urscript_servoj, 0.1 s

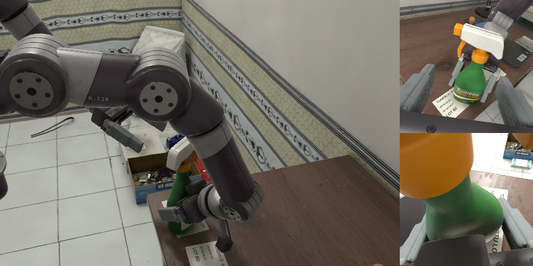R joints 56 72 14 71 -136 -68 20, 374 -399 53, 27 75 -61, 94 -34 0, 83. L joints -41 54 15 84 118 52 26, 398 -310 202, 1 -92 -38, -100 -1 0, 84. Torso joints 734. Camera -202 -747 681, 74 39 -54, 47 -88 1
servoj([0.9780, 1.2498, 0.2373, 1.2460, -2.3760, -1.1865, 0.3540]) # right
rq_move(29) # right
servoj([-0.7144, 0.9466, 0.2647, 1.4596, 2.0634, 0.9097, 0.4475]) # left
rq_move(27) # left
set_torso([0.734])

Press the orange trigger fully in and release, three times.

servoj([0.9785, 1.2486, 0.2367, 1.2465, -2.3770, -1.1882, 0.3555]) # right
rq_move(57) # right
servoj([-0.7437, 1.0716, 0.2010, 1.3141, 1.9424, 0.8996, 0.5611]) # left
